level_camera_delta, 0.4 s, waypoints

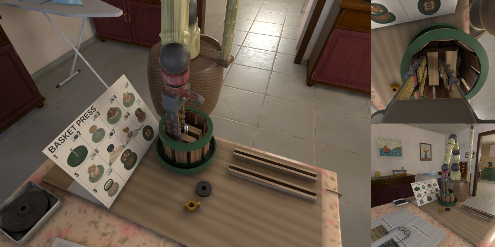R -28 580 544, 0 100 1, 50 -1 87, 32. Base. Camera 1519, 0 71 70, 100 0 0

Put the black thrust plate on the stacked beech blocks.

R518446465500477500538 B500500500
